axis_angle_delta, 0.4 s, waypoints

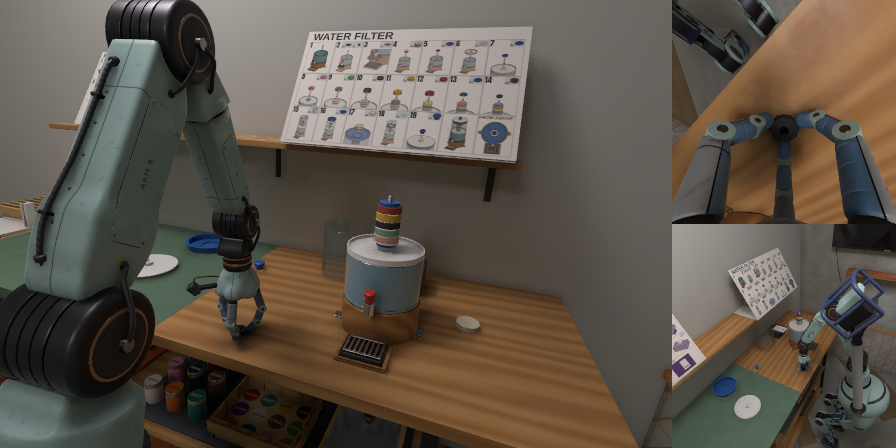R 315 35 16, -1 0 -100, 95 31 -1, 31, tips 0 -22 147, 21 12 147, -21 12 147. Base. Camera -274 -387 484, 90 32 -29, 34 -94 5

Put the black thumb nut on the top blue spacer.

position: 0.0 0.0 0.0; gripper: 1.0; thumb: 0.0 2.0 -1.0; index: -2.4 -1.4 -1.4; middle: 2.5 -1.5 -1.5
base: 0.0 0.0 0.0
